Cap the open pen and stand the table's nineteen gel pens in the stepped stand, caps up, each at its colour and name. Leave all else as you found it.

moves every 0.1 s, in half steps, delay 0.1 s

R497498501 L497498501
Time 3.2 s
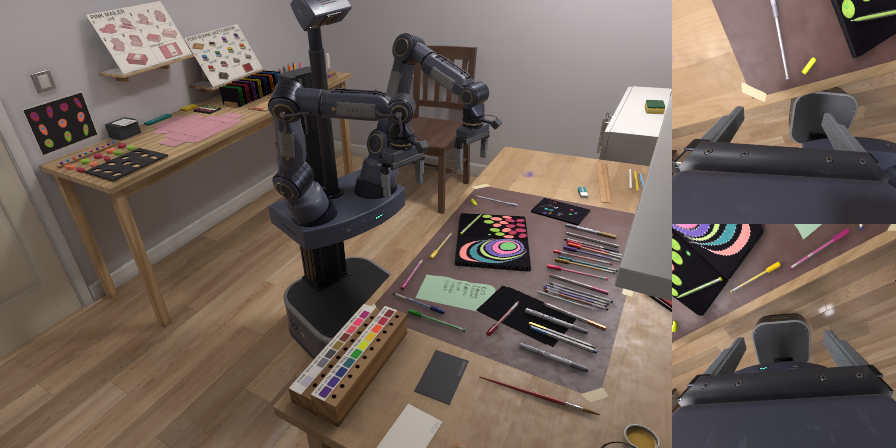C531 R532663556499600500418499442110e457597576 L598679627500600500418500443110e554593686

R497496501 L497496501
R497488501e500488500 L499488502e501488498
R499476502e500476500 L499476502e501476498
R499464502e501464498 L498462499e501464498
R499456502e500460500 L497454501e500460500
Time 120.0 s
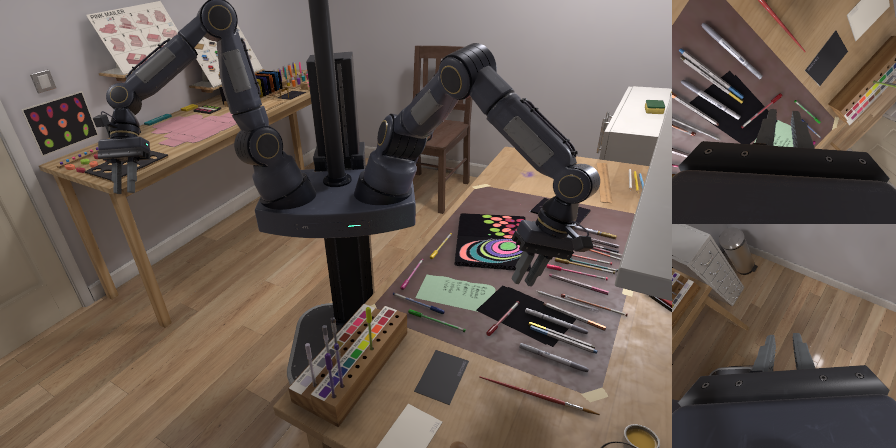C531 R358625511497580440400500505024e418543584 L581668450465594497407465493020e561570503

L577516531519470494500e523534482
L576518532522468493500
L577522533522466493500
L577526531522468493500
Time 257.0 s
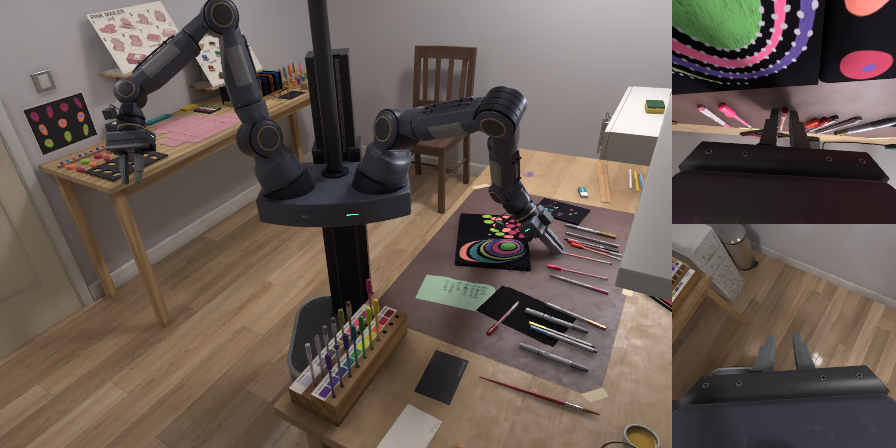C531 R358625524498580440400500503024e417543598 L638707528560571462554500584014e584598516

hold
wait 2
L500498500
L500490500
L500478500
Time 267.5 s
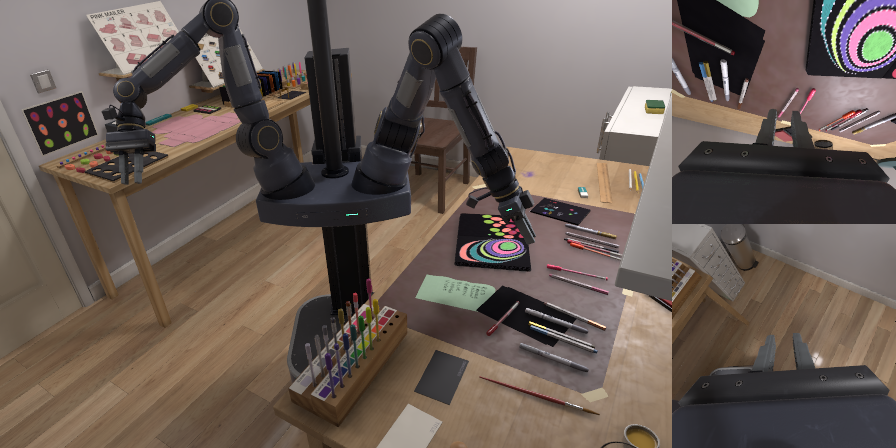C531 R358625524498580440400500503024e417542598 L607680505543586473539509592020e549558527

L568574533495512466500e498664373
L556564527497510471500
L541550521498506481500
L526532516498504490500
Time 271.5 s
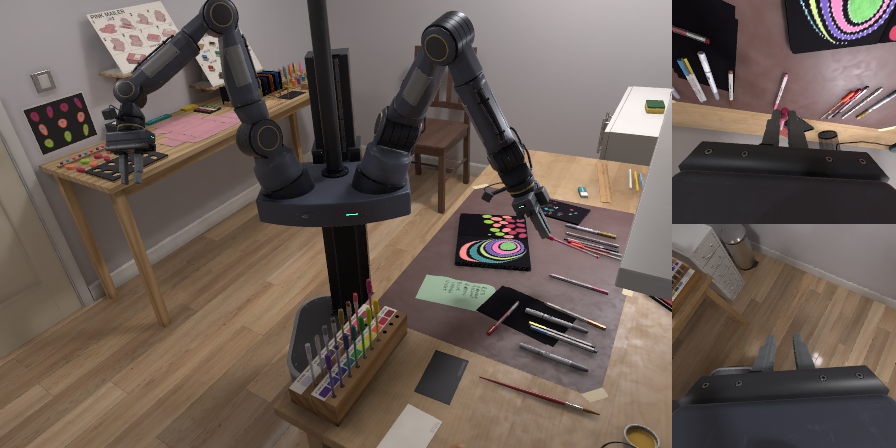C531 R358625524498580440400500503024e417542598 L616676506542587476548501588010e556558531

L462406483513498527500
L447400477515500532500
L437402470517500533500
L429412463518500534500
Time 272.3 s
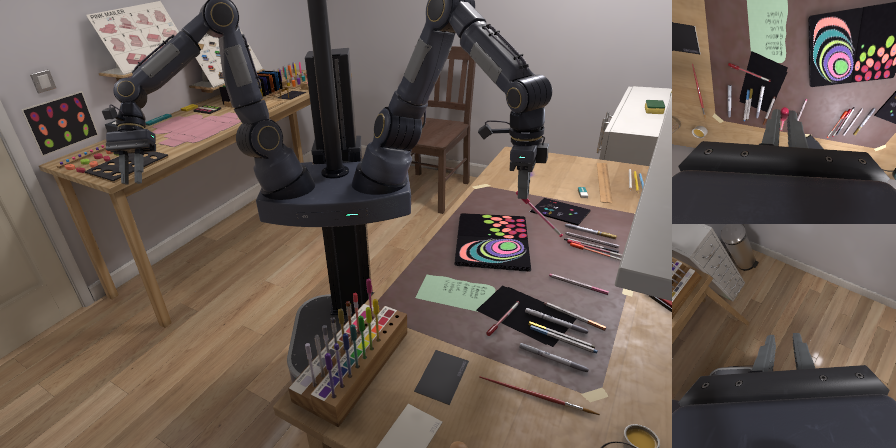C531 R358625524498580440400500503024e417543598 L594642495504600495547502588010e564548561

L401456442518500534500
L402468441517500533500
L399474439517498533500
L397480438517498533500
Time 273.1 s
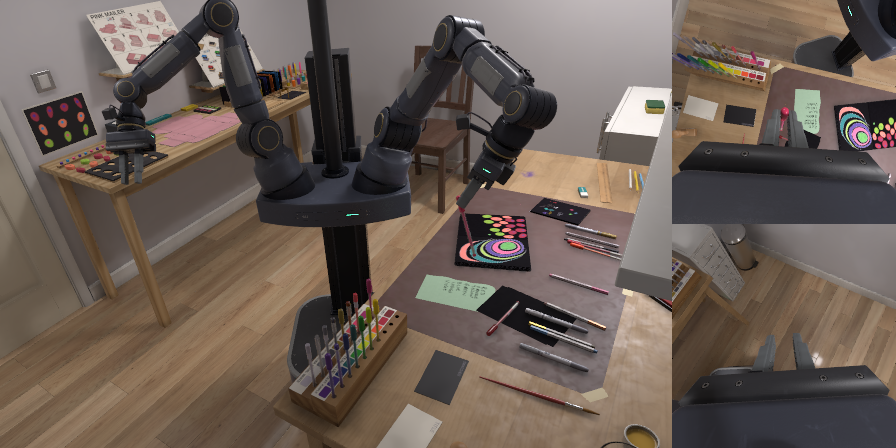C531 R358625524498580440400500503024e417543598 L553628469457588519544502590010e563560533

L397492442515500532500
L397510447515498532500
L401530456515498532500
L412554470515498532500
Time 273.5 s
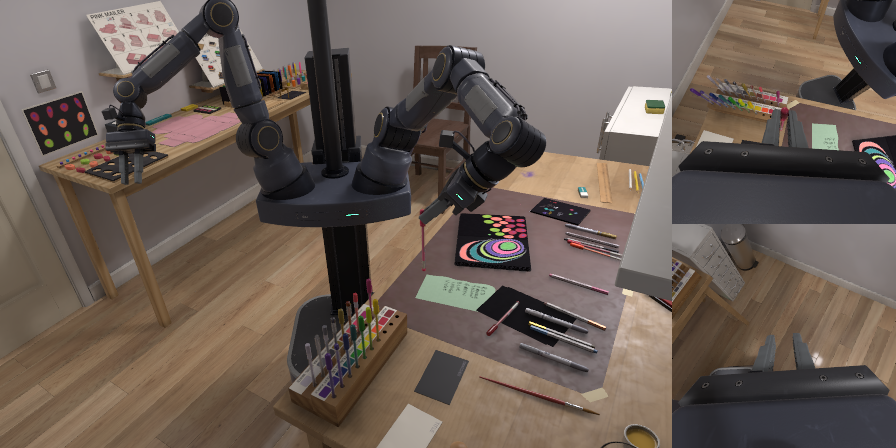C531 R358625524498580440400500503024e417543598 L528628455436571530543501590010e560572517

L429574486516498531500
L444590500516498531500
L456598511514498530500e506570467
L465598516511498522500
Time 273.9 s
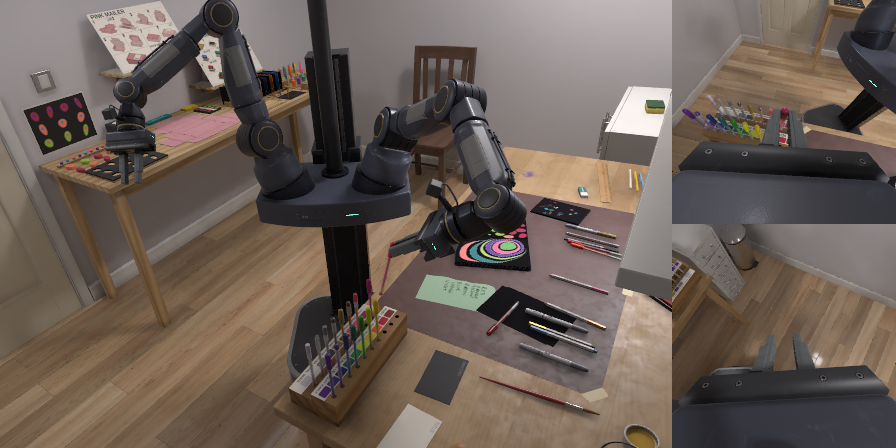C531 R358625524498580440400500503024e417543598 L514645452422551536543501591010e559588506

L470596518
L477578515501500503500
L484552510
L490532506
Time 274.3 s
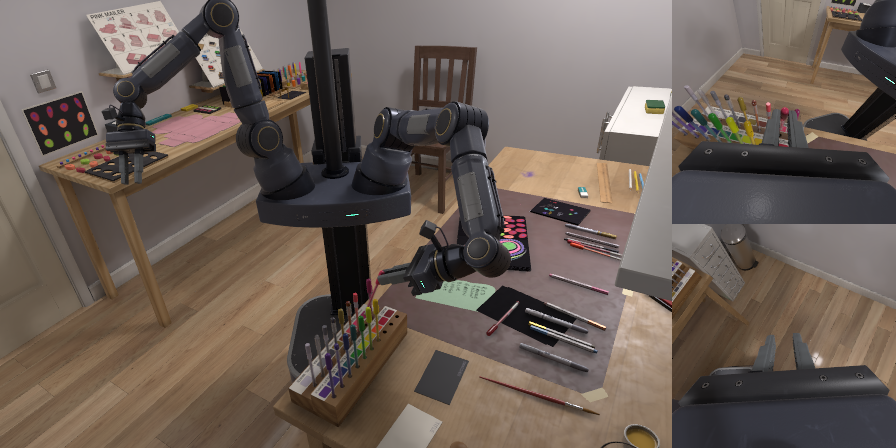C531 R358625524498580440400500503024e417543599 L508663455418543538542500591010e559598502

L495516504
L498508504
hold
hold
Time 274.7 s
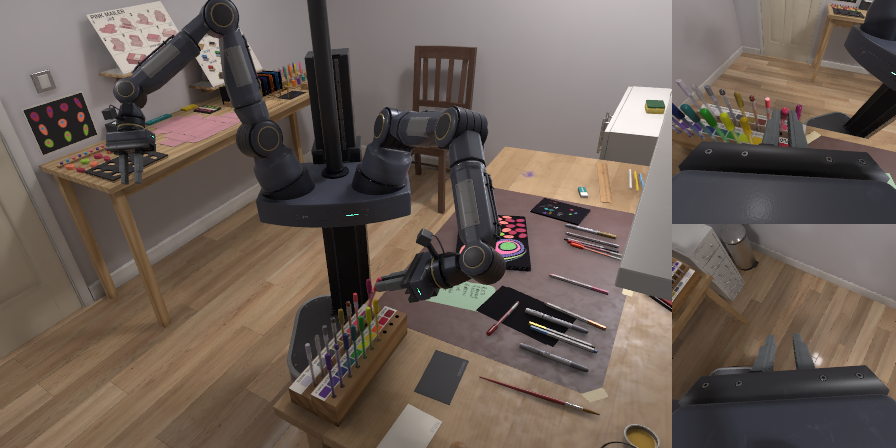C531 R358625524498580440400500503024e417543599 L507667456418543538542500591010e559601501

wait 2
L505504498
L509508496498498499500
L509510496
L507508499
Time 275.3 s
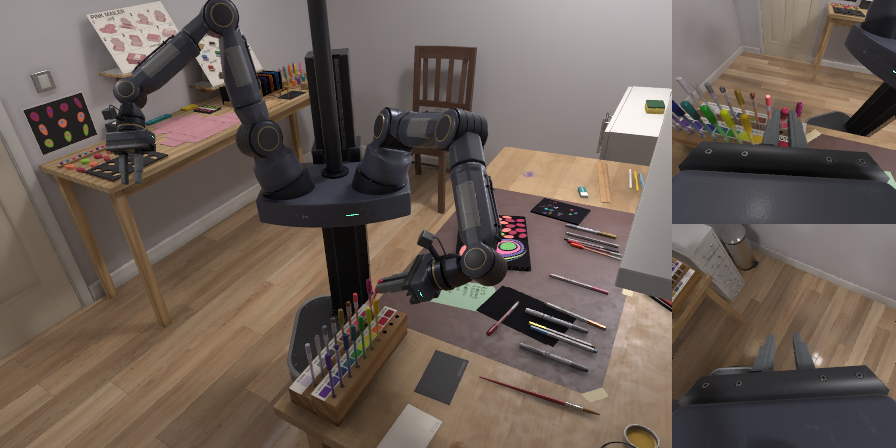C531 R358625524498580440400500503024e417543599 L508668455418544537542501591010e559602501

L502506501
L495504504498500495500
L487502507493500487500
L481500510490500479500
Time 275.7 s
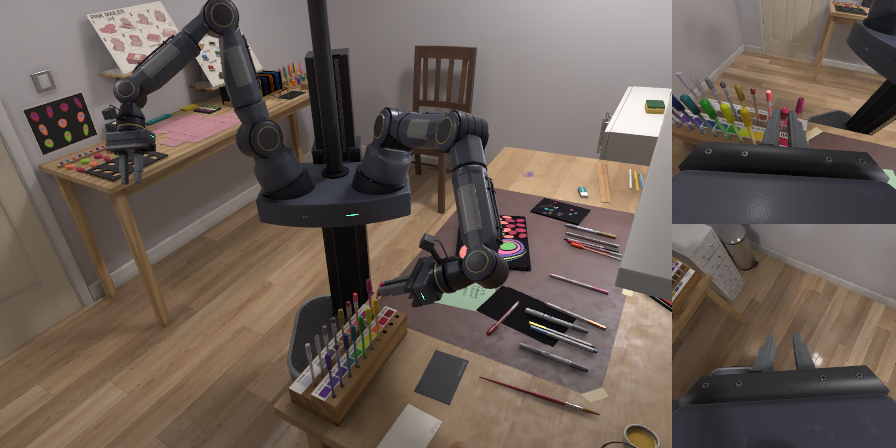C531 R358625524498580440400500503024e417543599 L508669455419545537541500591010e559602500

L475500514489500474500
L469502516486500470500
L469508516487500473500
L475514514488500476500
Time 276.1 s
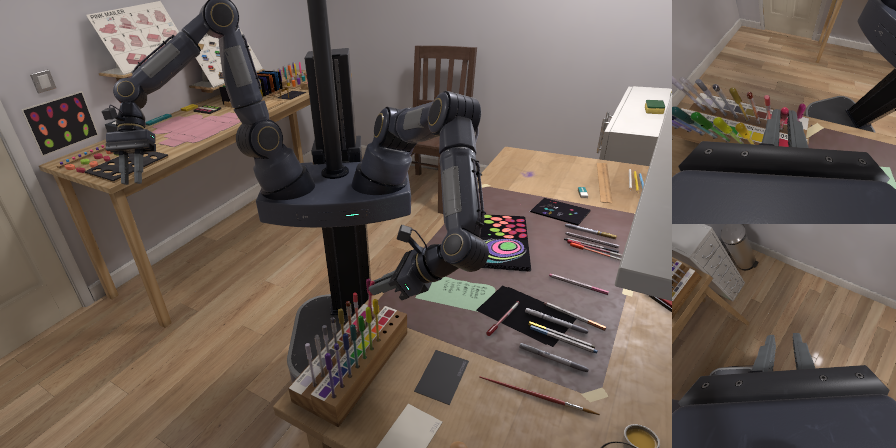C531 R358625524498580440400500503024e417543599 L504669457426558533541500591010e554591503

L483518511493500483500
L489520508495500488500
L495514504
L499506502
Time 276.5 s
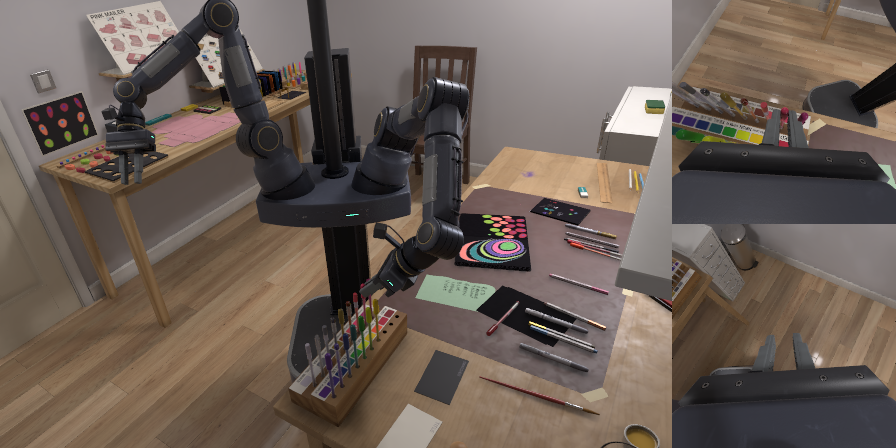C531 R358625524498580440400500503024e417543599 L499673459437572529541500591010e549585505

hold
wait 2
L499500502500500500510
L499500502500500500508
hold
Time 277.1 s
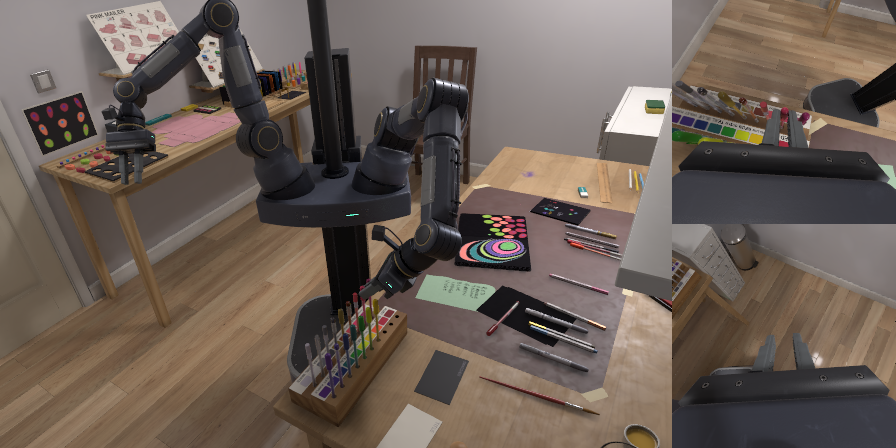C531 R358625524498580440400500503024e417543599 L498674459437572528541500591010e549586504

hold
hold
hold
L514488498498502499500
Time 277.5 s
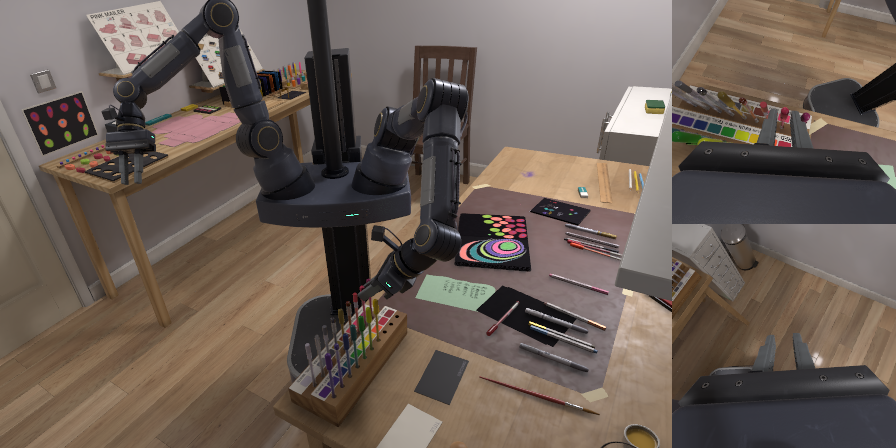C531 R358625524498580440400500503024e417543599 L498675459437572528541500591018e549586504

L538472492497502496500e503484508
L565464495492502489500
L586466513490502481500
L600480534485502477503
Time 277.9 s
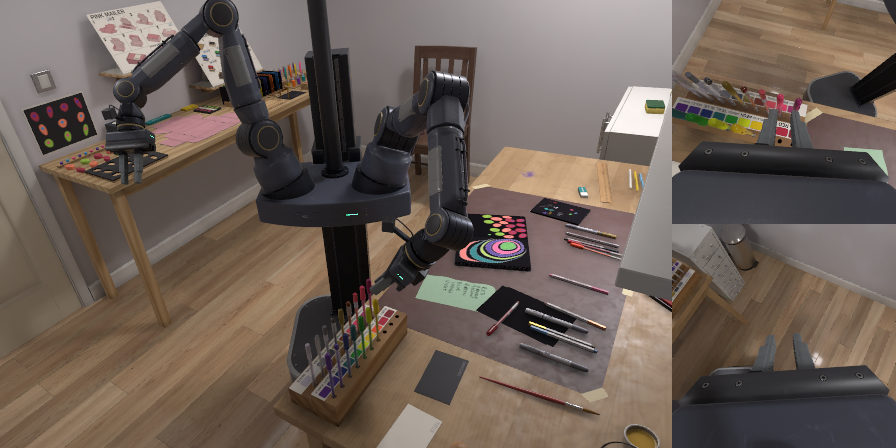C531 R358625524498580440400500503024e417542598 L505670458440575527542501591018e550582506

L602494551484504474500
L599506560484504474500
L595510565484504474500
L595510565484504474500
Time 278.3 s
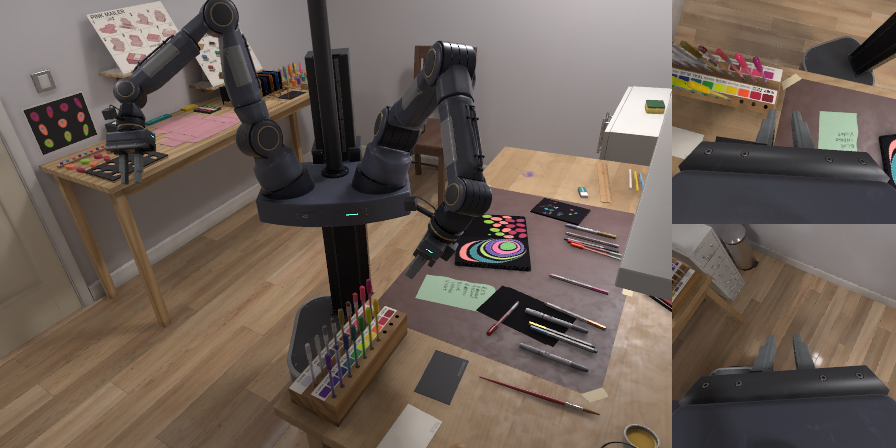C531 R358625524498580440400500503024e417542598 L526668467455587519545503589021e555569518

L595510565486504475500
L597510566486504475500e507460556
L595512565484504474500
L595510565485504472500
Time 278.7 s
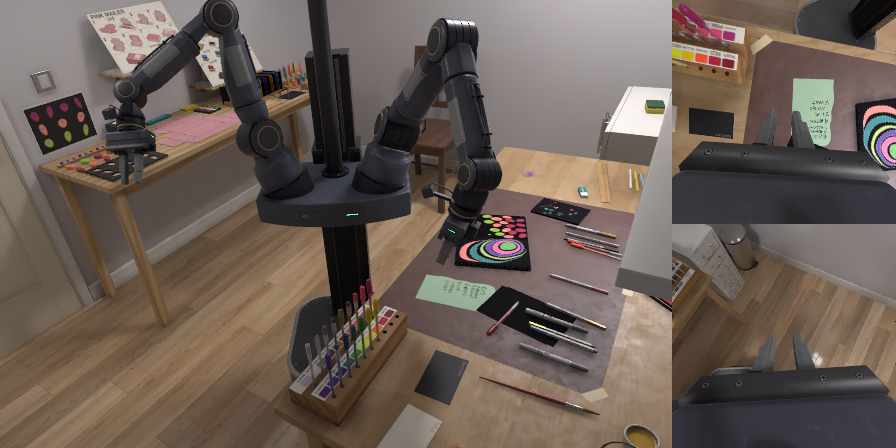C531 R358625524498580440400500503024e417542598 L546671480472595510548505588021e559560530

L595510565485504472500
L595510565484504474500
L592510566484504474500
L594510567484502474500
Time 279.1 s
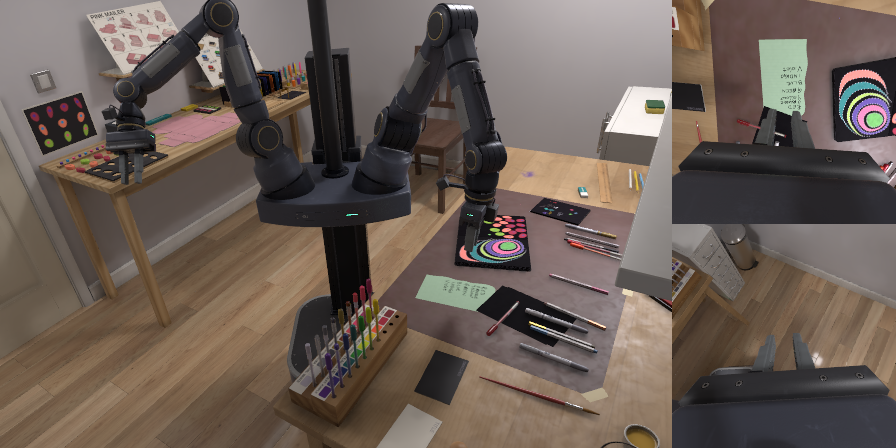C531 R358625524498580440400500503024e417543598 L568674495493600498551505586021e561554542

L593510564486502475500
L595510565486504475500
L595510565484504474500
L592512566484504474500
